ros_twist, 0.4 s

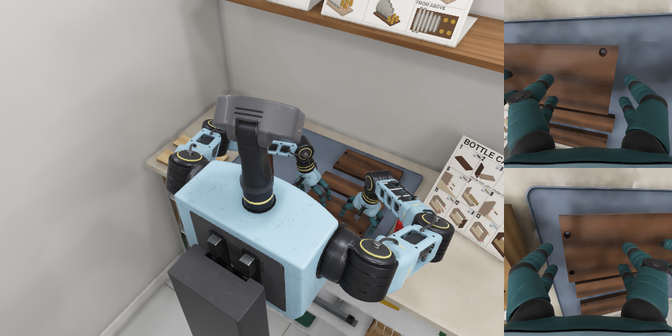R 516 -38 102, 2 21 -98, 0 98 21, 96, tips 18 -56 131, 19 56 131, -19 56 131, -19 -57 131. L 520 144 100, 2 -21 -98, 1 98 -21, 96, tips 19 57 131, 19 -55 131, -19 -56 131, -19 57 131. Base. Camera -380 -375 1291, 53 47 -71, 60 -80 -8

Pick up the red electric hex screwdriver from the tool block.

right_twist: {linear: {x: 0.000, y: -0.003, z: 0.016}, angular: {x: 0.00, y: 0.00, z: 0.00}}
right_gripper: {position: 0.096}
right_thumb: {thumb_x: 0.000, thumb_y: 0.000, thumb_z: 0.000}
right_index: {index_x: 0.000, index_y: 0.000, index_z: 0.000}
right_middle: {middle_x: 0.000, middle_y: 0.000, middle_z: 0.000}
right_ring: {ring_x: 0.000, ring_y: 0.000, ring_z: 0.000}
left_twist: {linear: {x: -0.002, y: 0.001, z: 0.018}, angular: {x: 0.00, y: 0.00, z: 0.00}}
left_gripper: {position: 0.096}
left_thumb: {thumb_x: 0.000, thumb_y: -0.002, thumb_z: 0.000}
left_index: {index_x: 0.000, index_y: 0.000, index_z: 0.000}
left_middle: {middle_x: 0.000, middle_y: 0.000, middle_z: 0.000}
left_ring: {ring_x: 0.000, ring_y: 0.000, ring_z: 0.000}
cmd_vel: {linear: {x: 0.000, y: 0.000}, angular: {z: 0.000}}
